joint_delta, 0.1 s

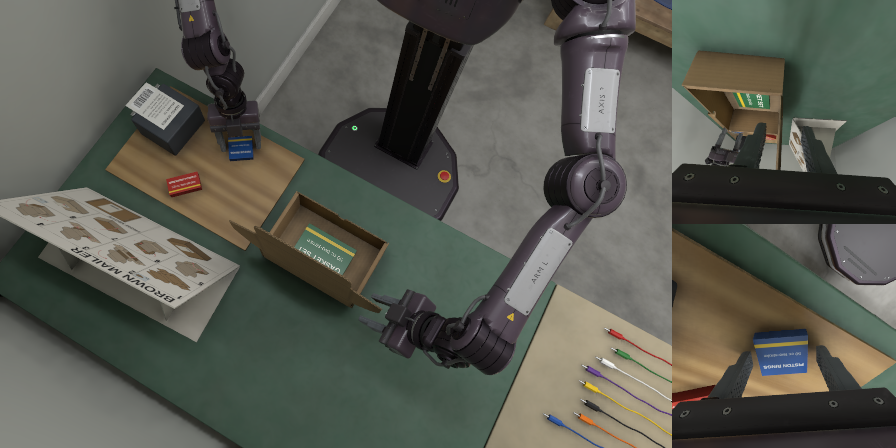R joints 46 69 -90 104 -36 -21 75, 389 -284 832, 20 15 -97, -59 81 0, 74. L joints 65 32 -74 40 -72 30 4, 596 184 957, 0 -71 -71, 100 0 0, 40. Torso joints 860. Base. Camera 773 167 1974, -27 -13 -95, -51 86 3

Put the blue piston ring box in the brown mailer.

R511496476494520501498497 L499502502504500498502500 B500500500
